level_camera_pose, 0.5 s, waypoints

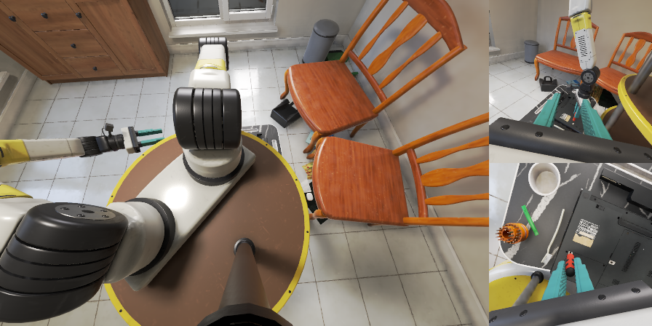R -104 993 441, 0 100 0, 77 0 64, 16. L -393 669 397, 85 34 40, 43 0 -90, 40. Camera 1375, 0 93 36, 100 0 0
R474748360500600500577500564016 L402667349585534540543500410040

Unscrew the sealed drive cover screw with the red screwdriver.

R474749361500600500476500597000
